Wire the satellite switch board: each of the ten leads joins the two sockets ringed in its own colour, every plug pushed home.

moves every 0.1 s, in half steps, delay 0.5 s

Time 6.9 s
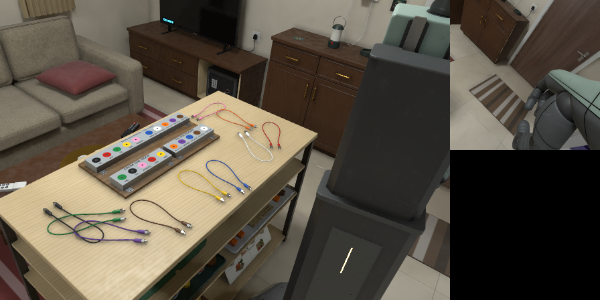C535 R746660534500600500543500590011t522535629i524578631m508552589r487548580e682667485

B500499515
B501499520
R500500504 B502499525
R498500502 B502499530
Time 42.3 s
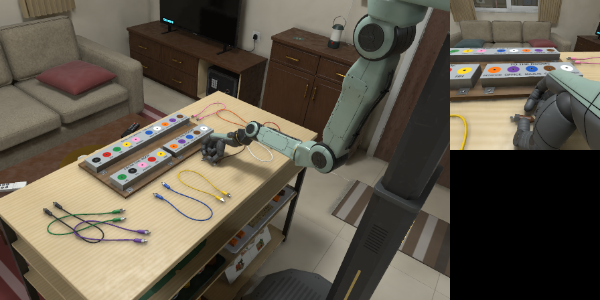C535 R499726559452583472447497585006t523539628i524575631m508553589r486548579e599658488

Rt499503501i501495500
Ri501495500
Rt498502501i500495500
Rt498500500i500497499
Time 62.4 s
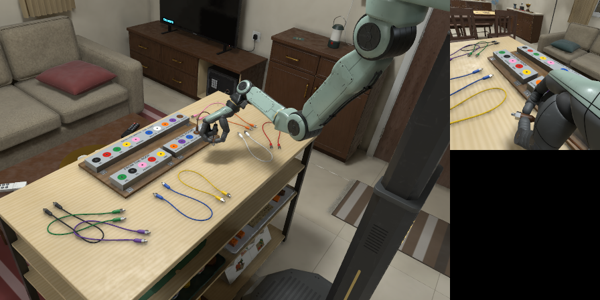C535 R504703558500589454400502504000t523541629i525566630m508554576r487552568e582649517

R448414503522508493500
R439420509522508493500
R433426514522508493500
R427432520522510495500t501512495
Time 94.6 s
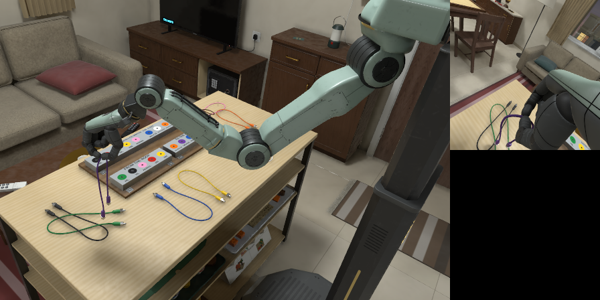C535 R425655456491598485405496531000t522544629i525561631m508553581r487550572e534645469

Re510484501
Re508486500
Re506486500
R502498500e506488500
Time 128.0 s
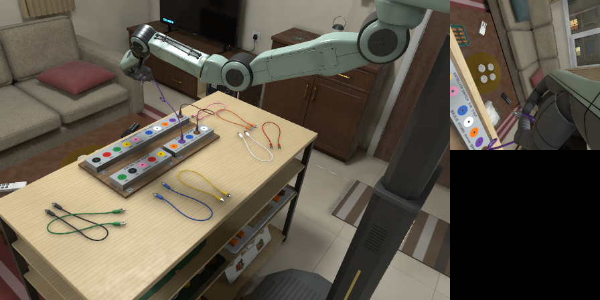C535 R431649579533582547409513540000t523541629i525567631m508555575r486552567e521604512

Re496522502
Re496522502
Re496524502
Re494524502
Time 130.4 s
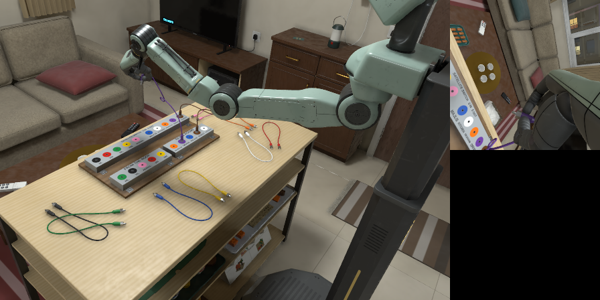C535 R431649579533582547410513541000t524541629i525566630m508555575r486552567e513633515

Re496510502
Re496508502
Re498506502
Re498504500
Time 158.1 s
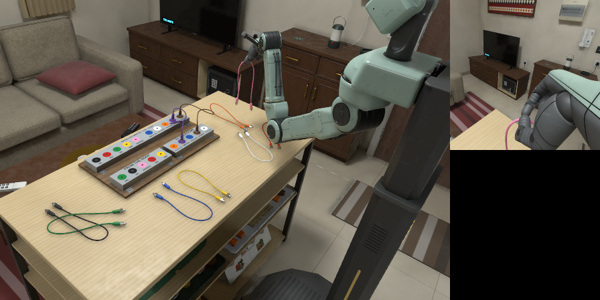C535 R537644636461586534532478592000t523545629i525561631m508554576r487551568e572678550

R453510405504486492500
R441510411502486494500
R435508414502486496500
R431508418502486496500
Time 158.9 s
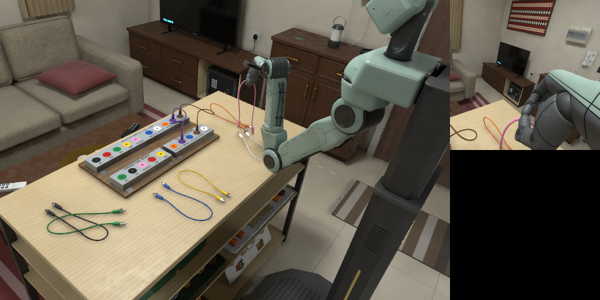C535 R534648594466586539515464592000t523545629i525561631m508554576r486551568e568695526

R439506416500486498500
R443506413500484498500
R445504413500484498500
R447502413500484500500
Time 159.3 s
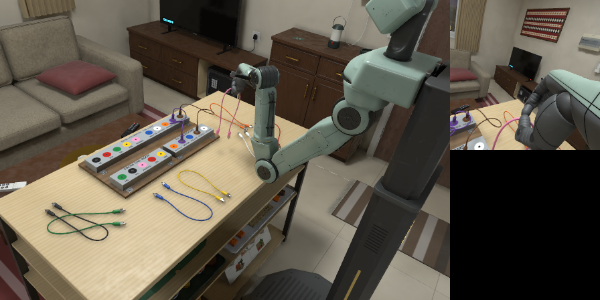C535 R519650576464586536504462593000t523545629i525561631m508554576r486551568e560697514

R447502411498482500500
R447502411498482498500
R445504411498482498500
R443504415498482498500
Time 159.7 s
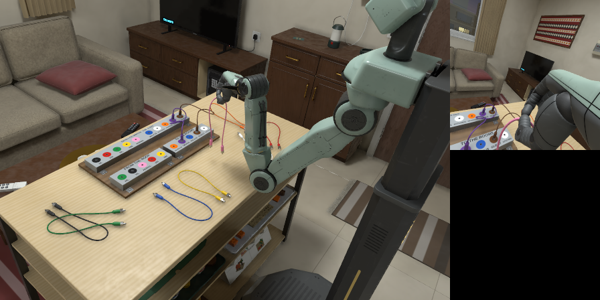C535 R505652557462587533492462592000t523545629i525561631m508554576r487551568e555698501

R441504417498482498500
R434504420498484498500
R428504424498484496500
R424504430498482496500
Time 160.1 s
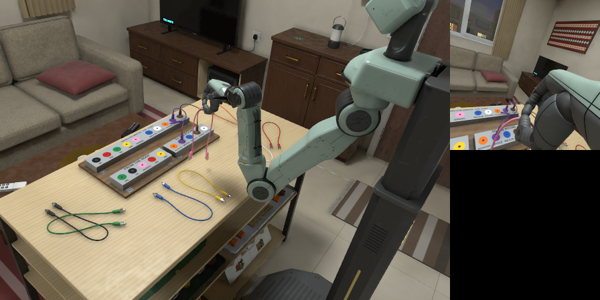C535 R493652537459587528481462590000t523545629i525561631m508554576r486551568e551698490

R420506435498482496500
R413506447500482496500
R406506457500482498500
R404508465500484498500
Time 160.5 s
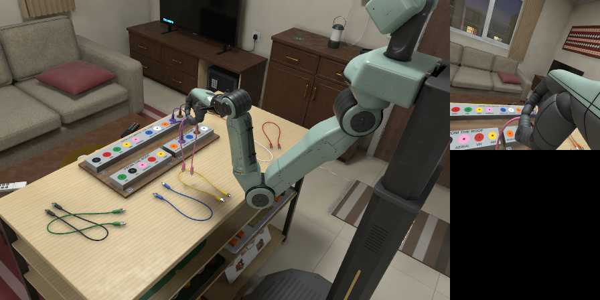C535 R480653518458588522469463587000t523545629i525561631m508554576r486551568e547696480

R410514467498484498500
R434532468498484496500
R466552470498486494500
R506566464496488492500
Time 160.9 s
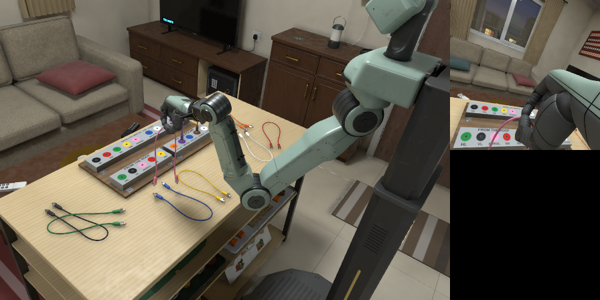C535 R462655503460590517456465583000t523545629i525561631m508554576r487551568e541691474

R538572458494488492500
R559566453494490492500
R569556448494490492500
R575550446494490492500
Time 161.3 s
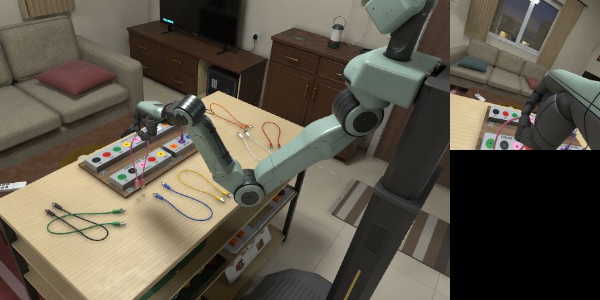C535 R443659495461591512445467577000t523545629i525561631m508554576r487551568e536687472

R575546446494492494500
R575548446494492494500
R573552448494490492500
R569560454493490490500
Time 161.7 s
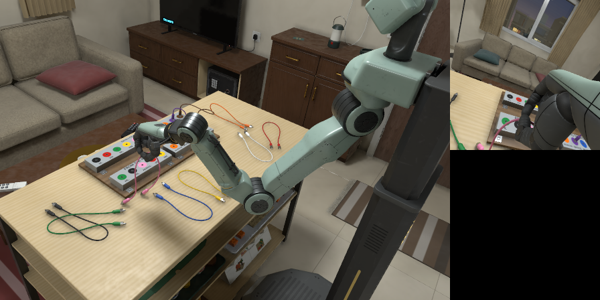C535 R449674485467594506437473573000t523545629i525561631m508554576r486551568e546694470

R563568457495492488500
R556576461495494486500
R550582465495492486500
R544586470497492486500
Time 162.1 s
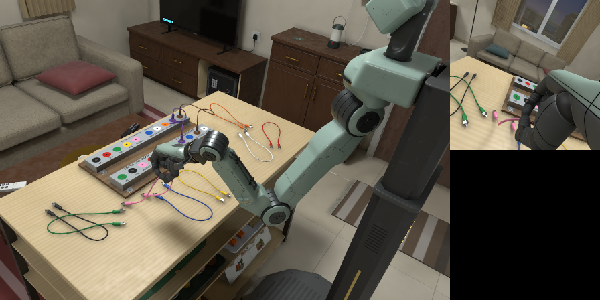C535 R466685473470596501431478569000t523545629i525561631m508554576r486551568e561703468

R538584474497494488500
R529570480
R523556483498498496500
R519548487
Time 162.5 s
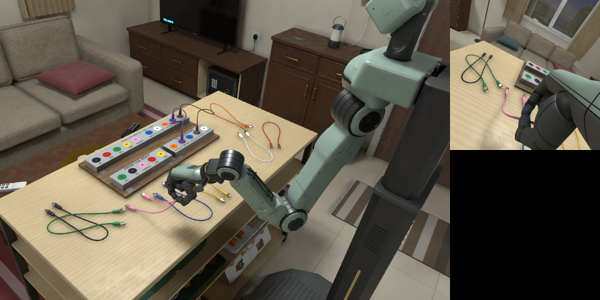C535 R480699463478598495426487565000t523545629i525561631m508554576r487551568e576709469

R515540491
R508524494
hold
hold
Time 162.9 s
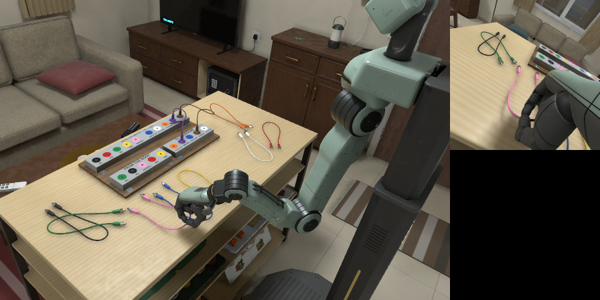C535 R490719456487599492422494562000t523545629i525561631m508554576r487551568e590713473

hold
Rt499505497i501495496m500500501r500500501
R502496500t499504498i500498498m500500502r500498505
R502478502t499500499i499506499m500499507r500499506
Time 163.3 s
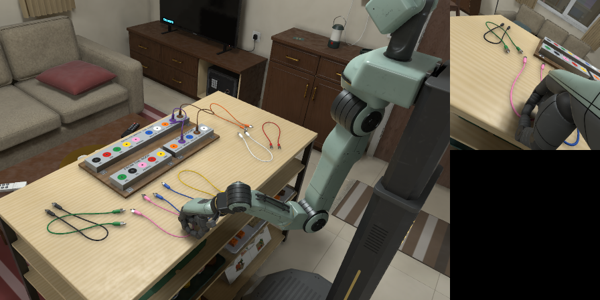C535 R492726454487599492422495562000t523545629i525561631m508554576r487551568e594714474

R501458510500502500500t499495500i499511500m500499508r500497509
R502450530500506500500t499490500i498515500r500499508
R503452552502512500500t500490501
R504458574502516500500m499499506
R505462590502520500500t500498500
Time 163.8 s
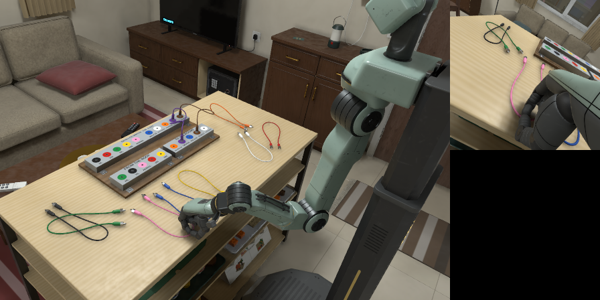C535 R492726454488599492422495562000t523545629i525562631m508554576r487551569e594714474

R507464597502520500500
R506466599504518502500
R506466599504518502500
R508466599504518502500
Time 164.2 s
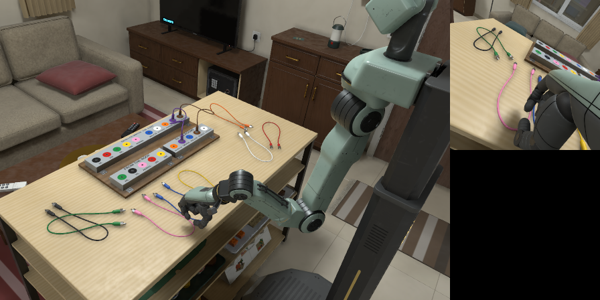C535 R493716461487599493425495566008t522537628i523576630m508553584r487549579e590713473

R506464599504518502500
R506464599504518502500
R506464599504518502500
R506464599506518502500
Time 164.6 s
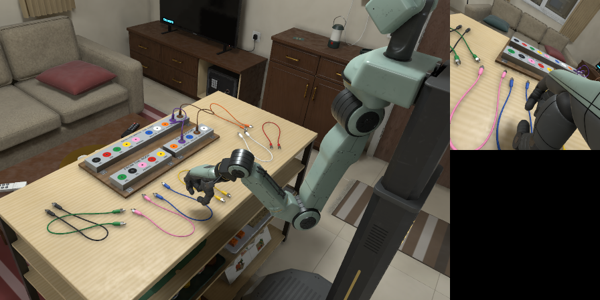C535 R494708482485599496435493575011t522535629i523578630m508552589r487549580e587713476

R506466599506518502500
R506466599504518504500
R506464599504518504500
R506464599504516502500
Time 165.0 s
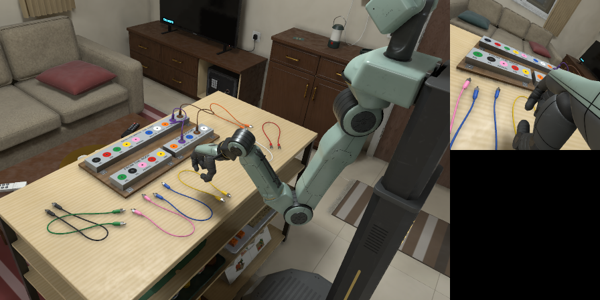C535 R496700504483599499445491583011t522535628i523578630m508552589r487549580e582712480

R504466598504516502500
R504466598504518502500
R506468599502518502500
R506470599502518502500
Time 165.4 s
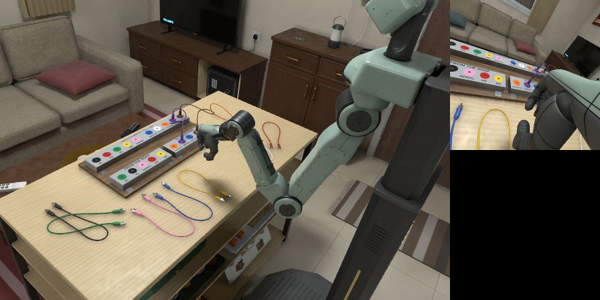C535 R497692526481598504457488590011t522535628i523578630m508552589r487549580e575709487

R506472601502518502500
R506474601500518500500
R506478603500518500500
R508480603500518500500
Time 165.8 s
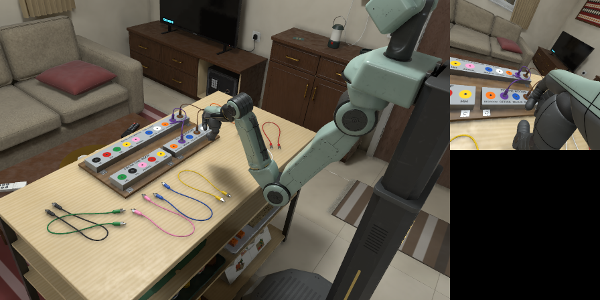C535 R498684548480598508469486594011t522535628i523578630m508552589r487549580e567705497

R508486603500518502500
R508490605500518502500
R508498605500518500500
R506504605498518500500
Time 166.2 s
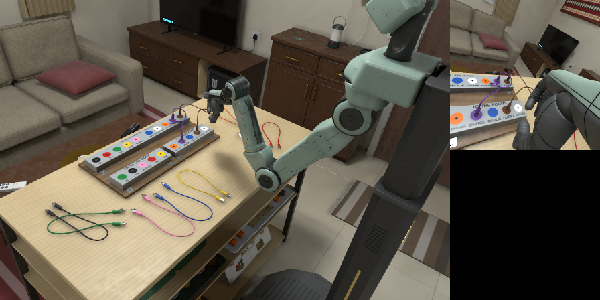C535 R500678570480598510482487597011t522535628i523578630m508552589r487549580e561699509

R504514602498518500500
R504522602498518500500
R504532598498518500500
R505540596500518502500
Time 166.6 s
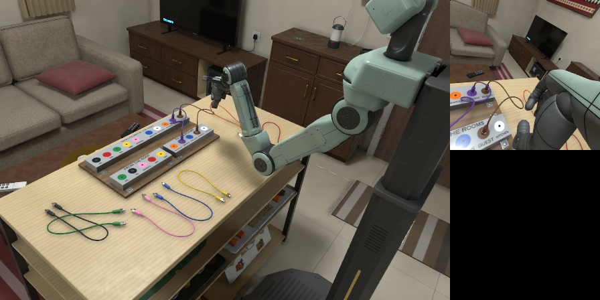C535 R502675593482598511495488599011t522535628i523578630m508552589r487549580e558691522

R505550592500518502500
R505558588498516500500
R503564582498516500500
R502566574500514502500
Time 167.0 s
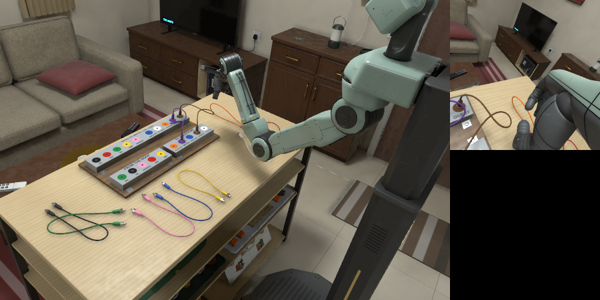C535 R504677616484598510509491599011t522535628i523578630m508552589r487549580e557684533

R503556558502512502500
R502540542502508502500
R499520520
R498506504
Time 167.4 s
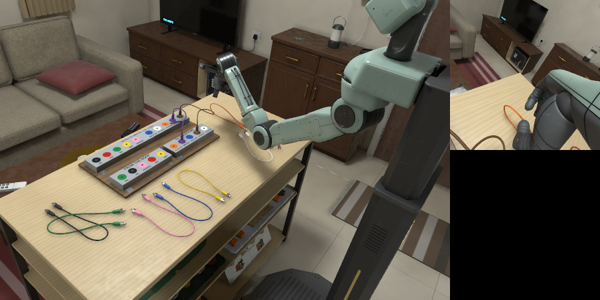C535 R505688637485598509521494597011t522535628i523578630m508552589r487549580e557677542

hold
hold
hold
hold
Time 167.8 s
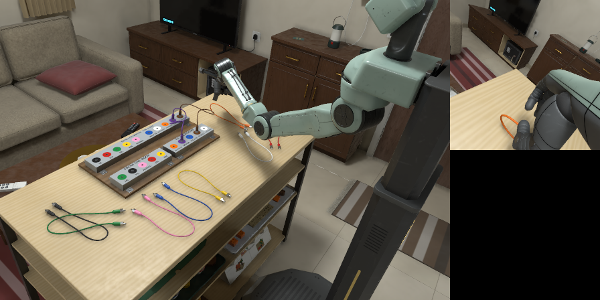C535 R507700651485599509530496595011t522535628i523578630m508552589r487549580e557670548

R492518506
R483534511
R481542511
R483540509
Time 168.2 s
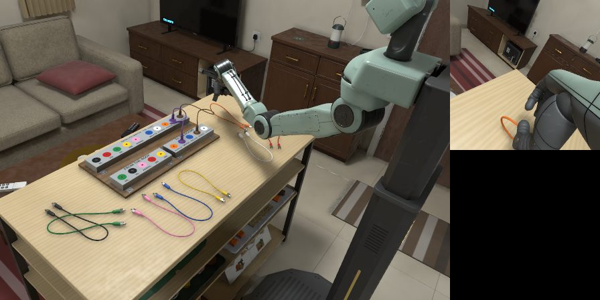C535 R506700651485598510530495595011t522535628i523578630m508552589r487549580e557670548

R490532507
R494524504
R498522500
R498520500
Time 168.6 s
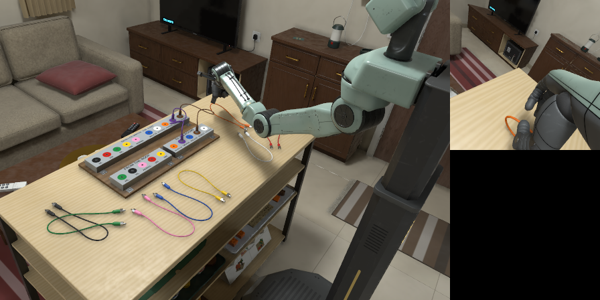C535 R504705653485598510530495595011t522535628i523578630m508552589r487549580e557669548

R500512500
hold
hold
Rt500502500i500498500
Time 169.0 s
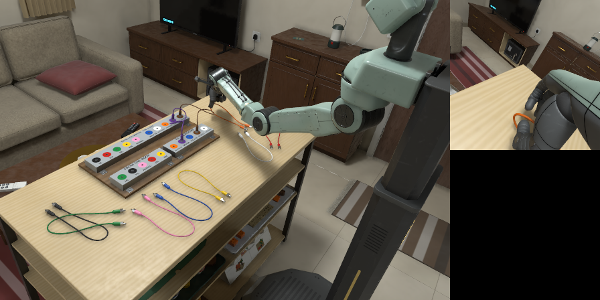C535 R502712654485598510530495595011t522535628i523578630m508552589r487549580e556667549

Rt500505500i501495500
hold
Rt500503500i501495500
Ri500495500
Ri500495500
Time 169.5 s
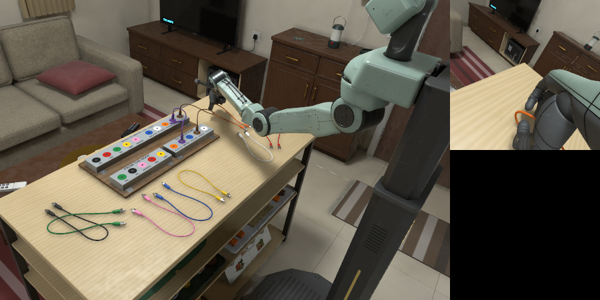C535 R502714654485598510530495595011t522535628i523578630m508552589r487549580e556668549

Rt500501500i500495500
Rt500503500i501495500
Rt500504500i501495500
Rt500504500i501495500
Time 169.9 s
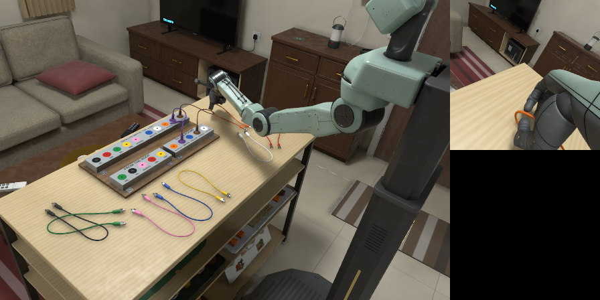C535 R502714654485598510530495595004t522540629i524573631m508552590r487549580e556668549

Rt500504500i500495499
Rt500504500i500495499
Rt500505500i500495499
Rt500501499i500498499
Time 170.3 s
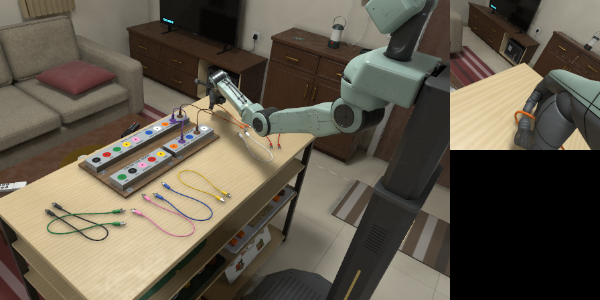C535 R502714654485598510530495595000t522541629i525568631m508552590r487549580e556668549

Rt501504498i501495497m500501499r500500499
Rt501506496i501493495m500500496r500500496
R500498500t501507496i502493495
R500492500t501507497m500500496r500500496
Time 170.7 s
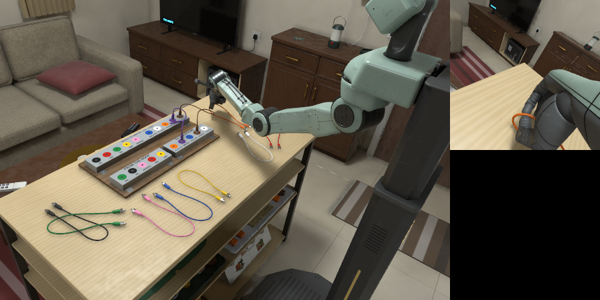C535 R502714654485598510530495595000t522545629i525564631m508552590r487549580e556668549

R500484500m500500496r500500497
R500478500r500500497
R500476500m501500496r500500497
R498474500m501500496r500501497
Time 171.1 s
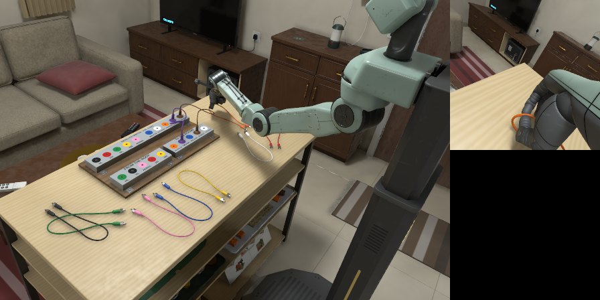C535 R502714654485598510530495595000t522545629i525563631m508552588r487549578e556668549

R500474500r500501497
R500482500m500500496r500501497
Rm500501497r500501497
hold
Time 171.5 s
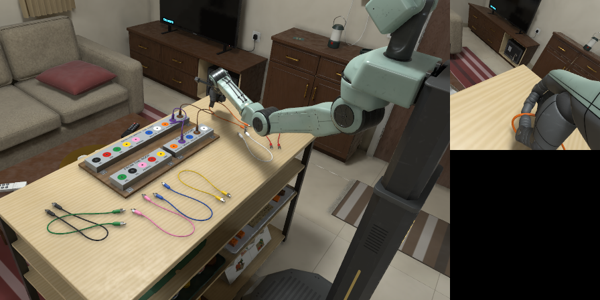C535 R502711654485598510530495595000t523546628i526563631m508552583r487549574e556667549

Rm500501499r500502498
hold
R502498498
R510488493500502500500
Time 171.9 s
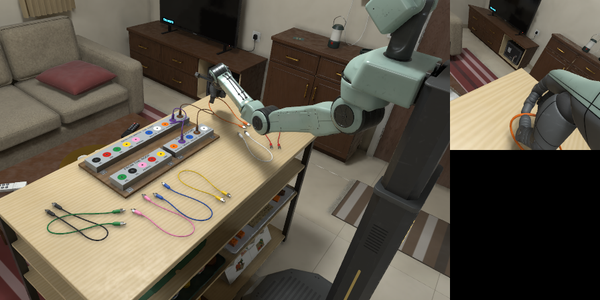C535 R502706654485598510530495595000t523546628i526563631m509552579r487550570e555666549

R525476485
R539462478
R552450471498502500500
R558444467498504498500
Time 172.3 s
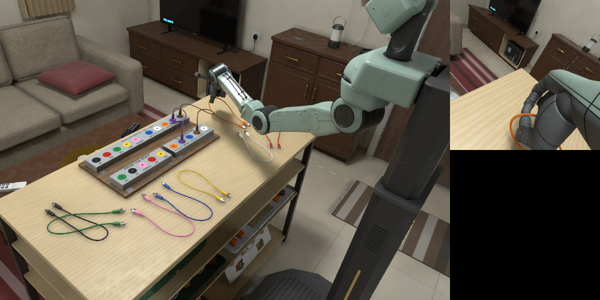C535 R502706654485598510530495595000t523546628i526563631m509554576r486552567e555666549

R556446469
R542458474
R529472484
R516486493
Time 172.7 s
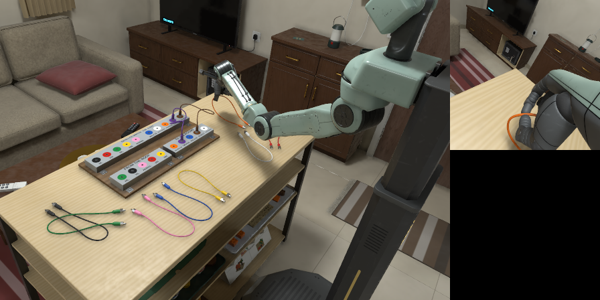C535 R508700650485598510531495595000t523546628i526563631m509554576r486552567e558671547

R506496498
hold
hold
Re500496498
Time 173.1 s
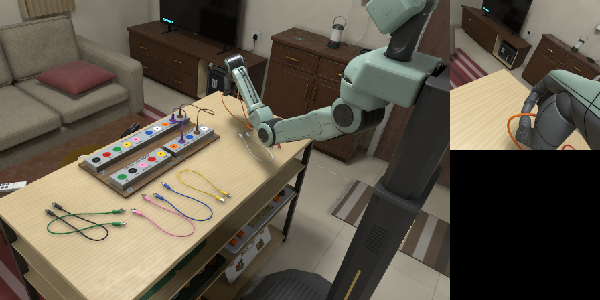C535 R519689644485598511533495594000t523546628i526563631m509554576r486552567e562677545

hold
Re502494496
hold
Re502490494
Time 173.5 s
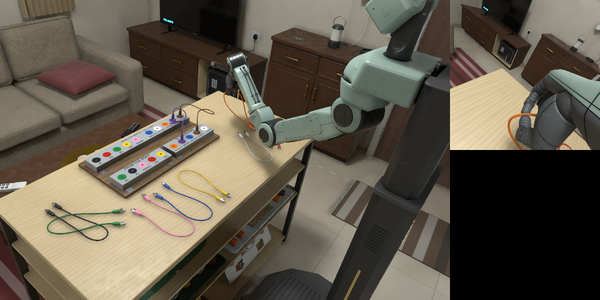C535 R520688644486598510533495594000t523546628i526563631m509554576r486552567e563677545

R500502500e504488494
Re504486492
Re504486492
Re504482492
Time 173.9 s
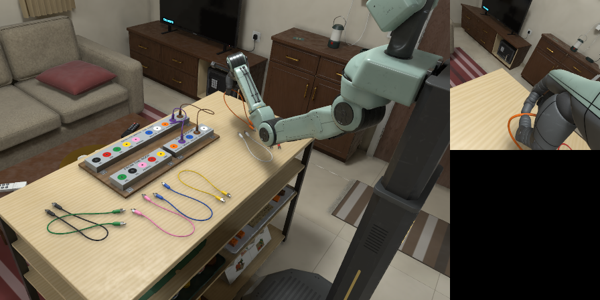C535 R520688644486599510533495594000t523546628i526563631m509554576r486552567e563676545

Re505480490
Re507478490
Re507476490
Re507474490
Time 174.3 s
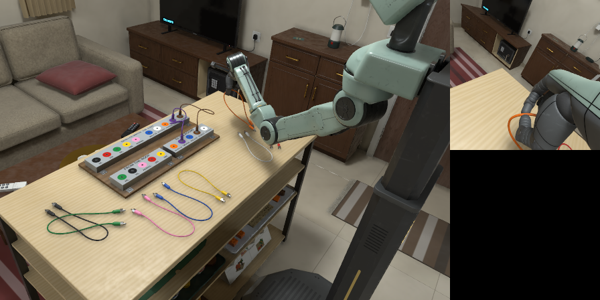C535 R520688644486599510533495594000t523546628i526563631m509554576r486552567e564674544

Re507474488
Re507472490
Re505472490
Re505472490
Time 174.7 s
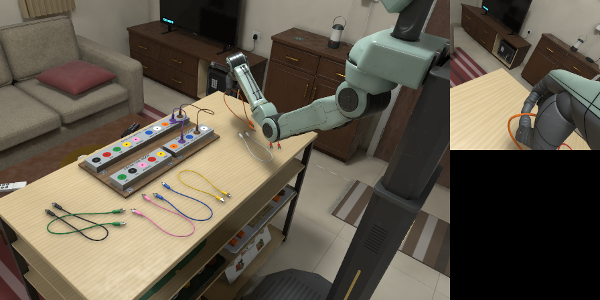C535 R520688644486599510533495594000t523546628i526563631m509554576r486552567e565669542

Re505472490
Re504470492
Re504468492
Re504468492
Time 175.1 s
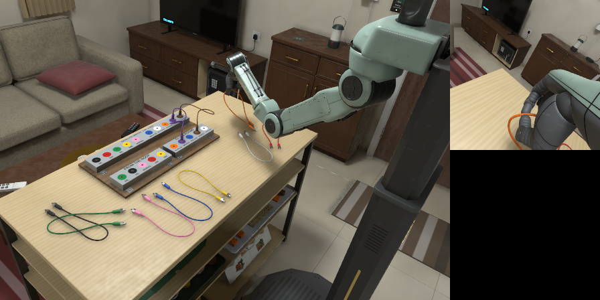C535 R520688644486599510533495594000t523546628i526563631m509554576r486552567e567662540

Re504468492
Re504468492
Re502466494
Re502464494
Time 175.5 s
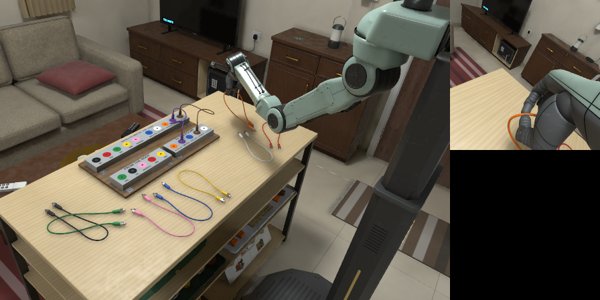C535 R520688644486599510533495594000t523546628i526563631m509554576r486552567e568657538

Re502464494
Re502464496
Re502464496
Re500462496
